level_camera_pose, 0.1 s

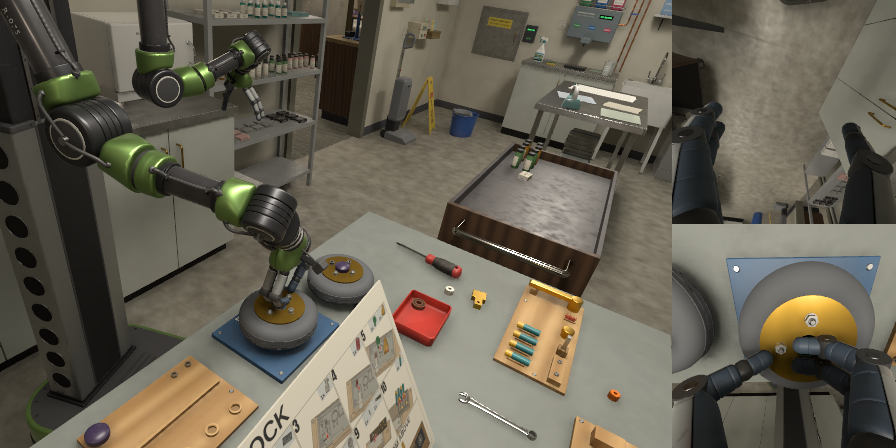R -33 574 674, 0 100 0, -49 -1 -87, 18, tips 0 -20 129, 12 17 131, -12 14 130. L -275 454 1491, 7 99 12, -92 1 40, 126, tips 0 75 145, 12 -74 147, -12 -74 147. Base. Camera 648, 6 50 86, 99 -12 0
R492644419500600500451499413018t500500500i500500500m500500500 L431614623507599512408501540126t500500500i500500500m500500500 B500500500

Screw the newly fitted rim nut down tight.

R492643419500600500451500413019t500501501i500501500m500503501
